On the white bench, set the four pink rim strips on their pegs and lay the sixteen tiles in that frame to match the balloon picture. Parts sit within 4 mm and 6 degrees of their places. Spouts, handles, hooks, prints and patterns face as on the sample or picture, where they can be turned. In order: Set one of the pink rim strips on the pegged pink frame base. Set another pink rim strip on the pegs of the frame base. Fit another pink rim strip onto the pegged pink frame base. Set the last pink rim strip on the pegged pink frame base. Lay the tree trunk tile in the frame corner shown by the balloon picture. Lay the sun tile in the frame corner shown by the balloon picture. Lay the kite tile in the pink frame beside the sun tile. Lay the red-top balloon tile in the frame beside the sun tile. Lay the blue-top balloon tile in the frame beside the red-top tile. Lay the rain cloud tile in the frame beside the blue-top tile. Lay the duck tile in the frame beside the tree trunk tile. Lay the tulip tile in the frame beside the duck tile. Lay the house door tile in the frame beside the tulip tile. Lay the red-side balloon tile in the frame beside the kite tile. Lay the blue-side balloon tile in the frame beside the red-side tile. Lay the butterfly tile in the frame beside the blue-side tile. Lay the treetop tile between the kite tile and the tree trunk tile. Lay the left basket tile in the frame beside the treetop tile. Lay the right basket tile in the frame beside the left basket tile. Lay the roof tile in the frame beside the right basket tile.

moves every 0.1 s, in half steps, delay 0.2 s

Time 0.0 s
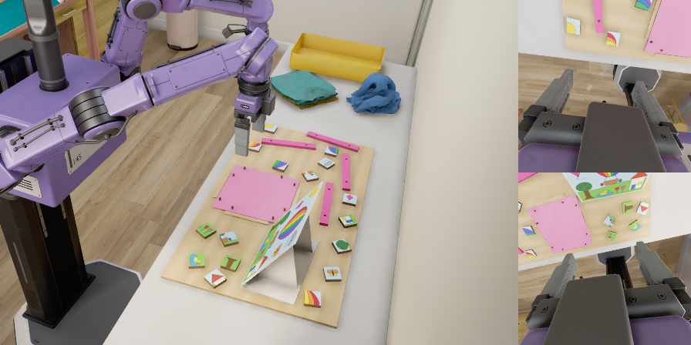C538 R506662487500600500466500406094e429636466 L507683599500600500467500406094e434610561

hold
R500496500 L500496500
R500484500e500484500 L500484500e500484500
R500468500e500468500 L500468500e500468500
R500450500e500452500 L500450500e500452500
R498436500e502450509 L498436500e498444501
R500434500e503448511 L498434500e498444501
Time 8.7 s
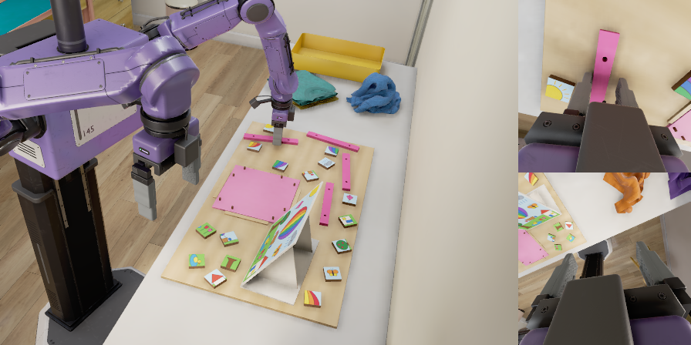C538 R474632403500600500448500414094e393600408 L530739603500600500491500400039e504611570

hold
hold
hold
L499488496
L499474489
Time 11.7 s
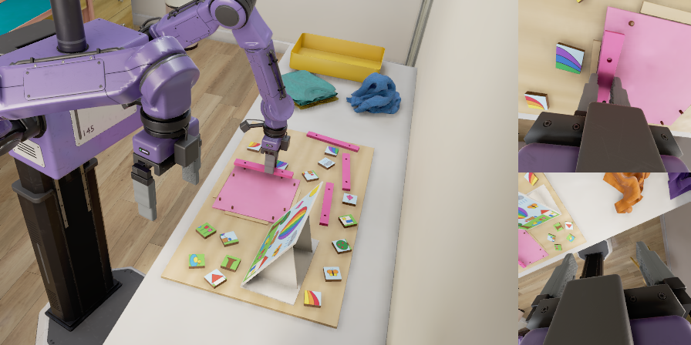C538 R474632403500600500448500414094e393600408 L524733555500600500472500404022e491603539

L500502502
L501506502
L501508504
L501510502
L500510502
L500512500
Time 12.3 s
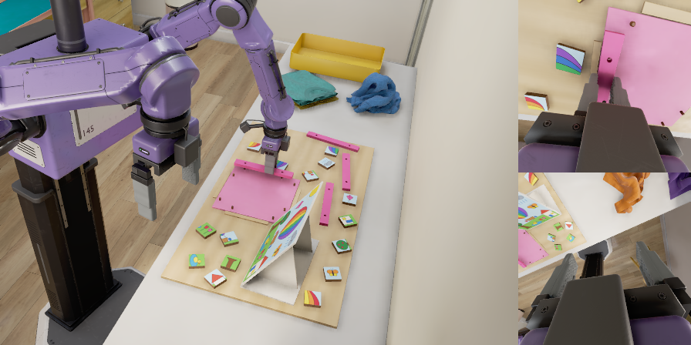C538 R474632403500600500448500414094e393600408 L524734556500600500472500404022e492603540

L498514500
L500518500
L500520500
L502516500
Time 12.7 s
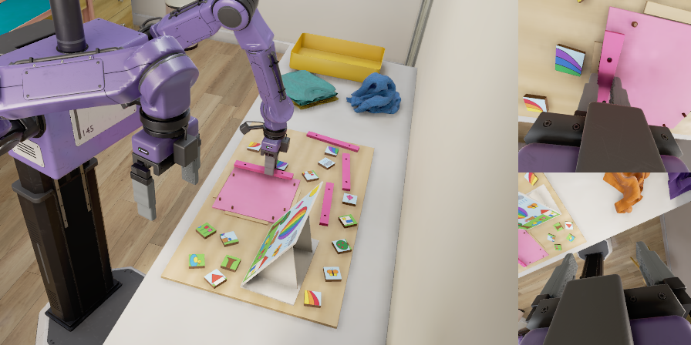C538 R474632402500600500448500414094e393600408 L524736556500600500472500404022e493604541

L500512500
hold
L502510500500500500500
hold
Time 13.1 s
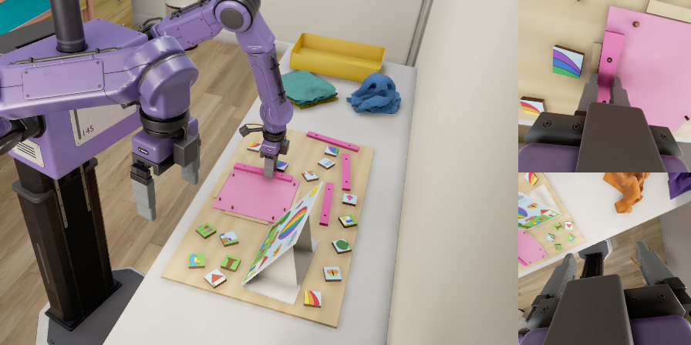C538 R474632402500600500448500414094e393600408 L524737556500600500472500404022e494605541

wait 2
L502506500
L502502500500500502513
L502500500
hold
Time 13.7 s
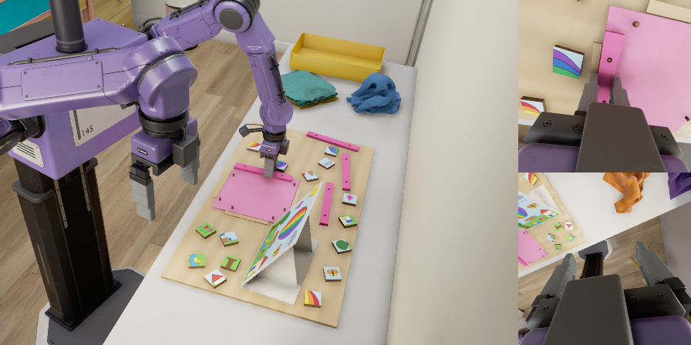C538 R474632402500600500448500414094e393600408 L524737556500600500472500404022e494605541

L500498500500500500500
L499496498
L503484497
L513472491500506500500
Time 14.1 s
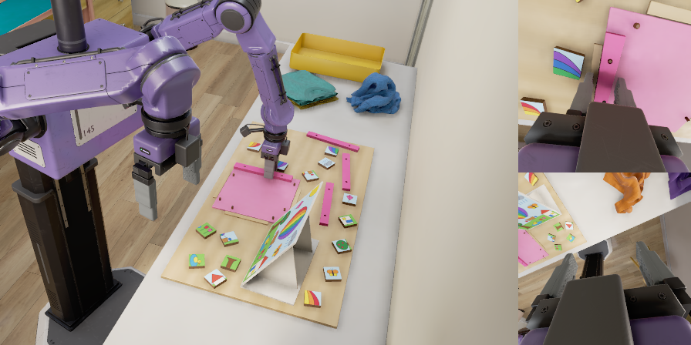C538 R474632403500600500448500414094e393600408 L524738556500600500472500404035e494606541

L535458478500522500500
L557454461500540500504
L577458448500566500500
L588470440500586500500e501518480
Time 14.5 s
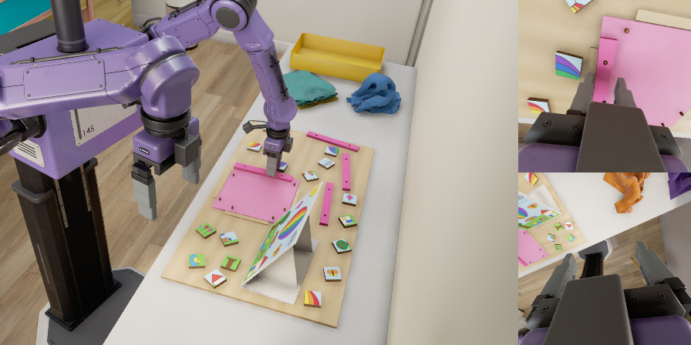C538 R474632403500600500448500414094e393600408 L527733554500600500466500406036e492604539

L593484435500600500500e516530487
L597494436500606500500e526540494
L597504434500608500500e534548503
L597512436500608500500e541558508
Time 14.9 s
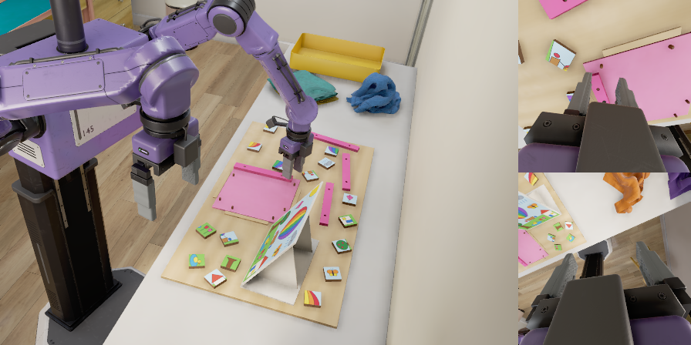C538 R474632402500600500448500414094e393600408 L541728543500600500426500433039e491606535

L592524437498604500500e545568511
L587534442498598500500
L568538453499576498500
L547536469499554498500
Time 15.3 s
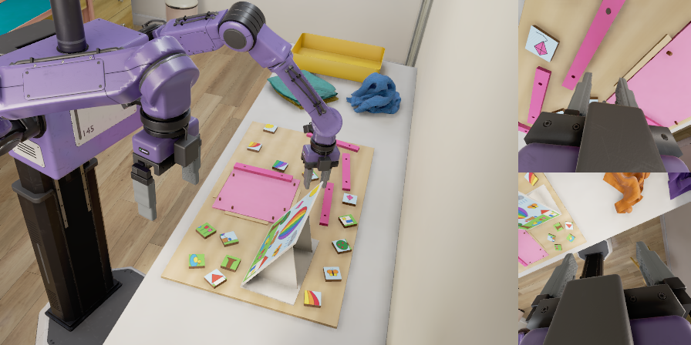C538 R474632402500600500448500414094e393600408 L557730533499600500401499488039e497615536

L525524484499530498500
L510514492
L503504497
hold
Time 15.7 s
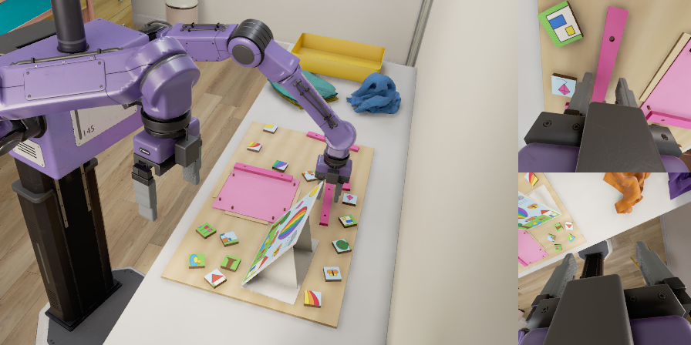C538 R474632402500600500448500414094e393600408 L565736528499600500402499519039e502625537

hold
L500508500
L500516500
L500520500
L500518500
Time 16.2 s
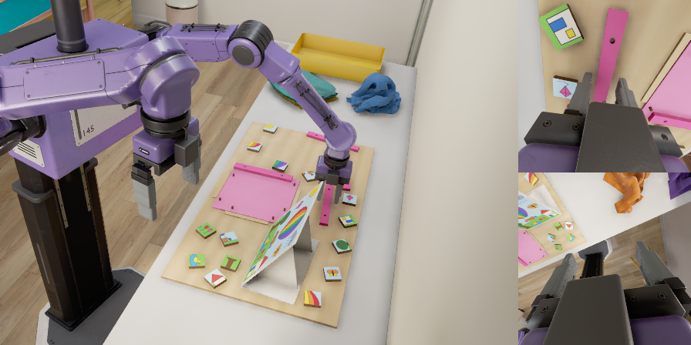C538 R474632402500600500448500414094e393600408 L565736527500600500402500519039e503626537

hold
hold
hold
L500500500500500500472
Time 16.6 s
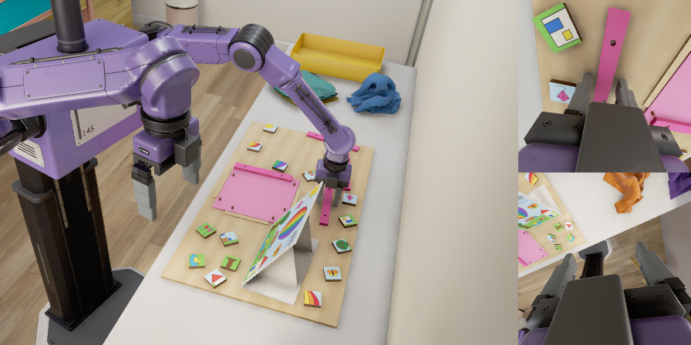C538 R474632403500600500448500414094e393600408 L565739527500600500402500519039e503628537

hold
hold
hold
hold
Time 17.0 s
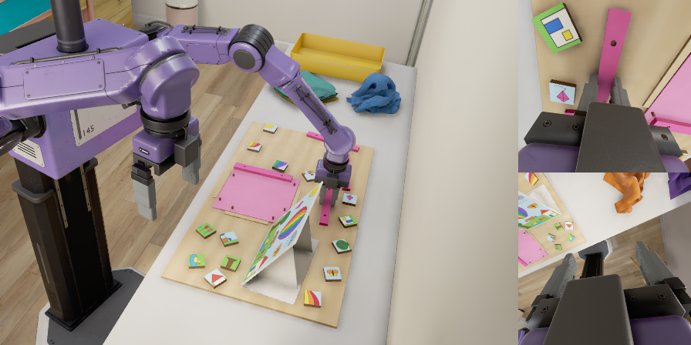C538 R474632403500600500448500414094e393600408 L565739527500600500402500519022e504628537

hold
L500488500
L496472501
L479450503
L455436505500502500500
L421440509500504500500
L394460512502508500500e449410491
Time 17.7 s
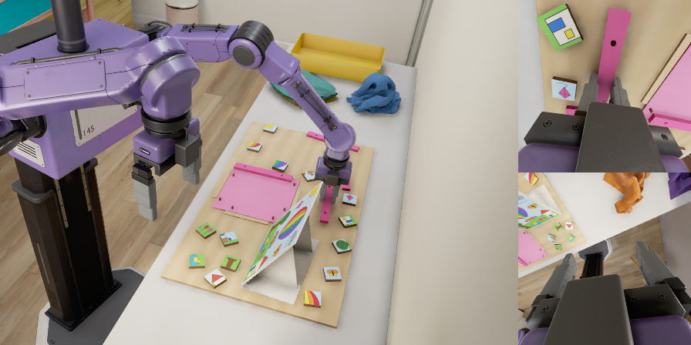C538 R474632403500600500448500414094e393600408 L565736527500600500402500519022e502625537

L383492513501510502500e455432491
L391520514501512502500e467458492
L419532510500510502500e484482496
L447534507500508502500e497496497
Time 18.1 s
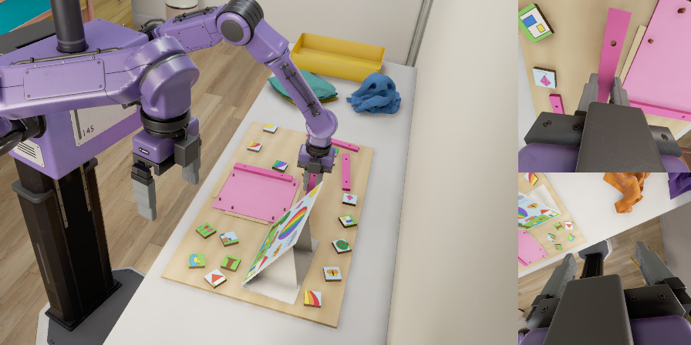C538 R474632403500600500448500414094e393600408 L550728529501600500403501523022e495610536

L472522503e502502499
Le502502500
hold
hold
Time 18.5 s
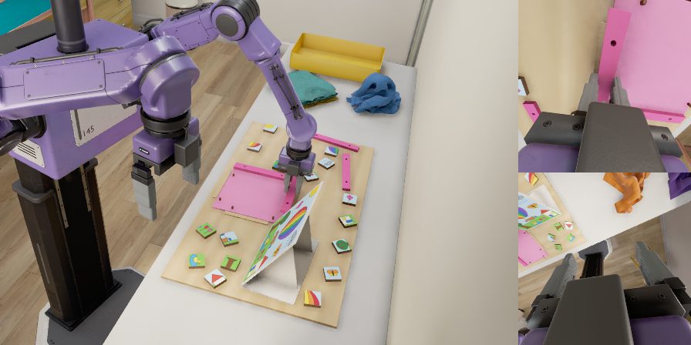C538 R474632403500600500448500414094e393600408 L539733530500600500404500528022e493608536

hold
hold
L500504500
L500508500
L498510500
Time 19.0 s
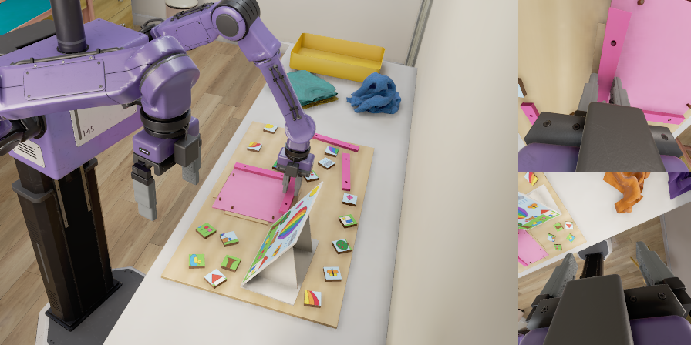C538 R474632403500600500448500414094e393600408 L538734530499600500404499528022e493608536

L500510500
L498508501
L498506501
L498506501
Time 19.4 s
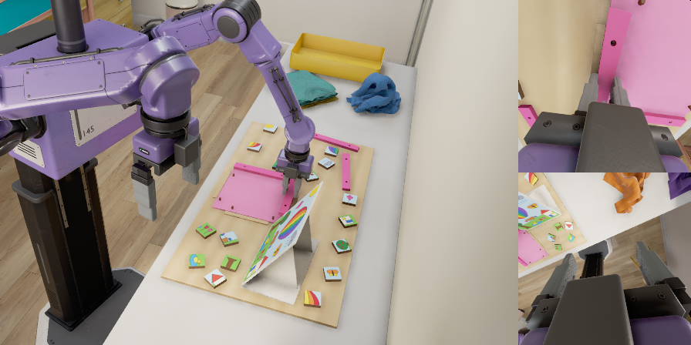C538 R474632402500600500448500414094e393600408 L538735530499600500404499528022e494609536

L500508500
L500512500
L500516500
L500516500
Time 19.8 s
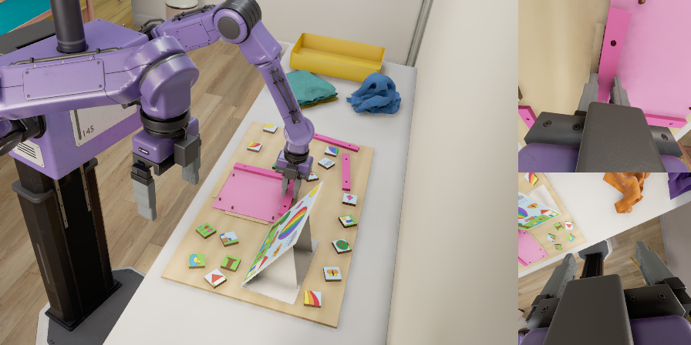C538 R474632403500600500448500414094e393600408 L538736531499600500404499528022e494610536

L500516500
hold
hold
L500510500500500500500
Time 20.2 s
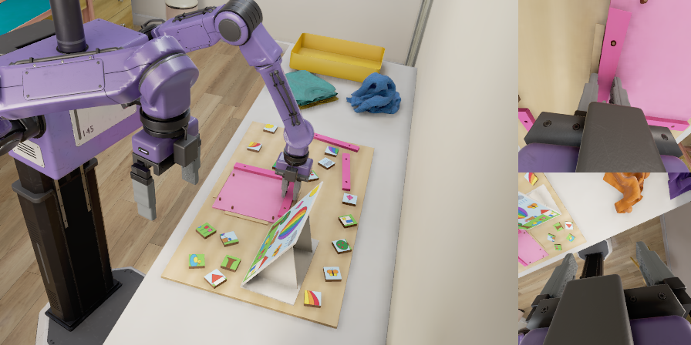C538 R474632403500600500448500414094e393600408 L538738531500600500404500528022e495611536

hold
hold
hold
L500504500
L500500500500500500513
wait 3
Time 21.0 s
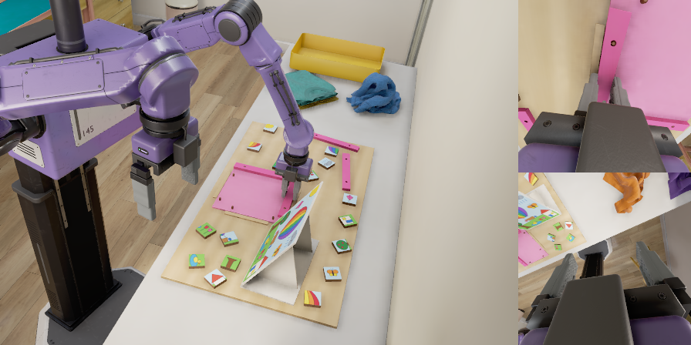C538 R474632403500600500448500414094e393600408 L538738531500600500404500528031e495611536

L500496500
L505484503
L515470512
L544456536500498500500
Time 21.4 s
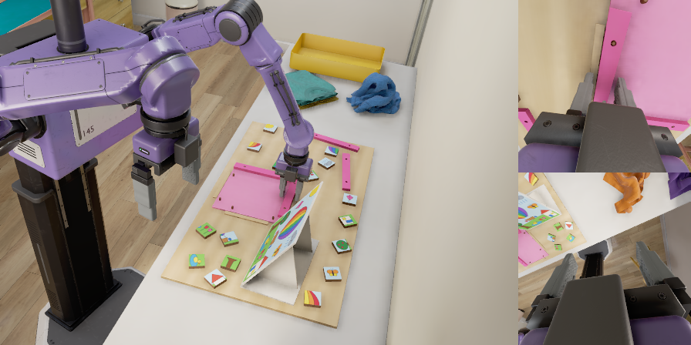C538 R474632403500600500448500414094e393600408 L538738530500600500404500528035e495611536

L577450561500496500504
L608456585500492500500
L629470603500488500500e547538559
L639490612500486500500
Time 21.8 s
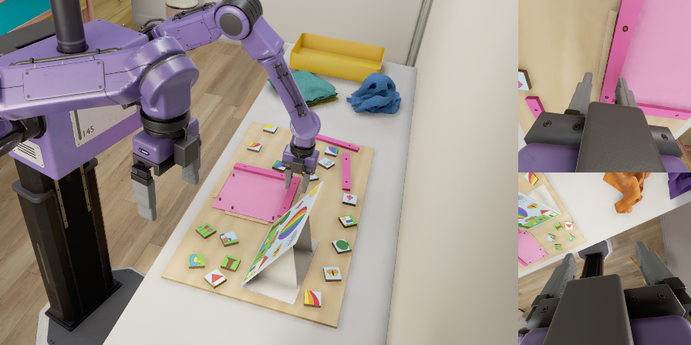C538 R474632402500600500448500414094e393600408 L544732535500600500404500527039e496608539

L641504612500486500500
L632522606500486500500
L620534597500486498500
L590540575500488498500
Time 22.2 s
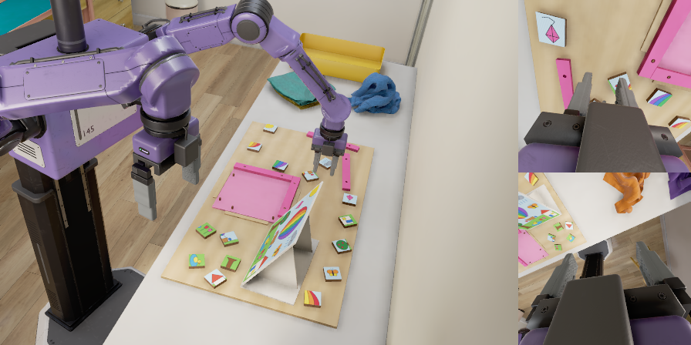C538 R474632403500600500448500414094e393600408 L566728552499600500402499520039e504617550

L559538550
L530526526500496498500
L512514509
hold
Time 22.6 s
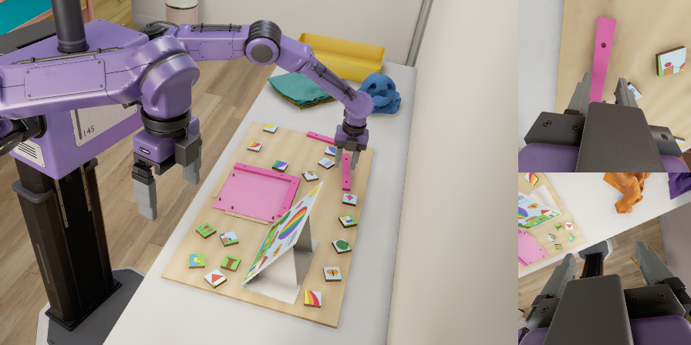C538 R474632403500600500448500414094e393600408 L583734565499600500401499513039e511636560

hold
hold
hold
L500510500
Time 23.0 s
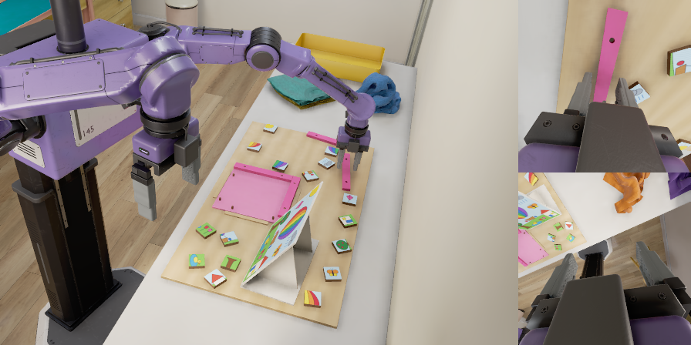C538 R474632402500600500448500414094e393600408 L584736567500600500401500513039e512639561

L500518498
L500520498
L500518498
hold
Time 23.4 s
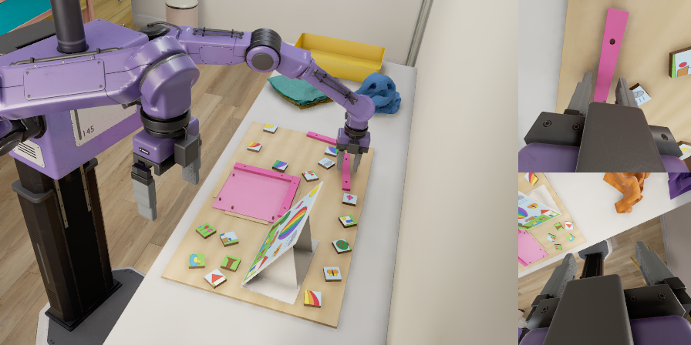C538 R474632403500600500448500414094e393600408 L584738567500600500401500513039e512640561

hold
hold
L500500500500498500472
hold
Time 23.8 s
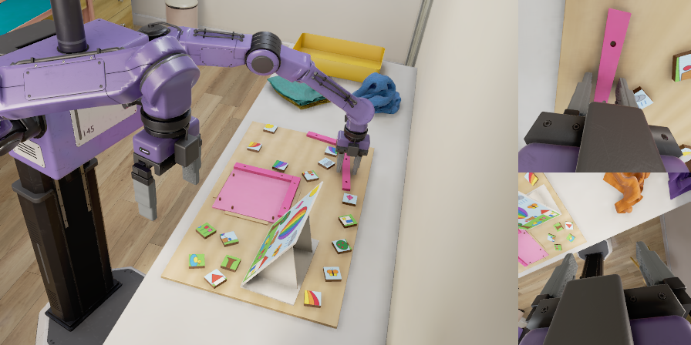C538 R474632403500600500448500414094e393600408 L584739566500600500401500513039e512642561

hold
hold
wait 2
L494486499
L483472496
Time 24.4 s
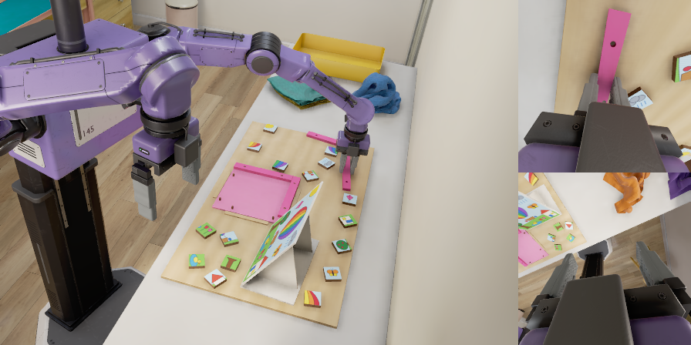C538 R474632403500600500448500414094e393600408 L584739566500600500401500512022e512643562

L453456484
L416448472500502500500e471374462
L380448461500504500500
L354454457502506500500
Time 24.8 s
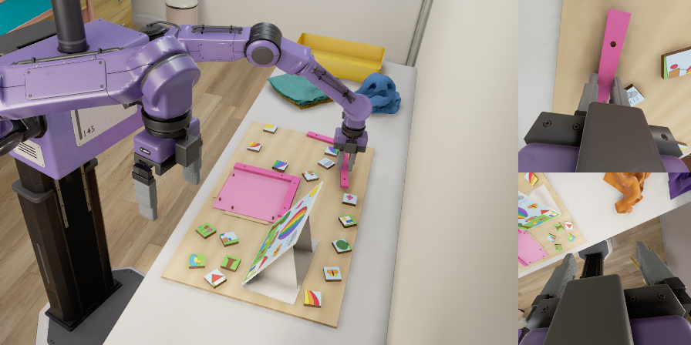C538 R474632403500600500448500414094e393600408 L580735565500600500401500512022e511636560

L341466453502506500500
L333476451501508502500
L333486449500510502500
L331492449500510502500e434424467
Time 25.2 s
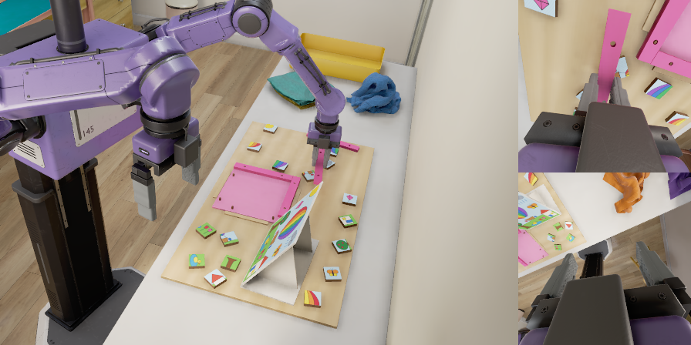C538 R474632402500600500448500414094e393600408 L557728558501600500401501515022e503613553

L332498447500510502500
L332502447501510502500
L333508449501510502500
L335514450501510502500
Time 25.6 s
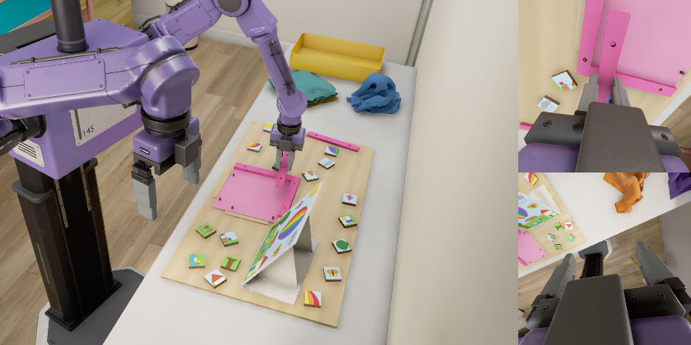C538 R474632403500600500448500414094e394600408 L530727549501600500402501520022e492599548

L345524452500510502500
L362530459500508502500
L397532467500506502500
L431528478500504502500
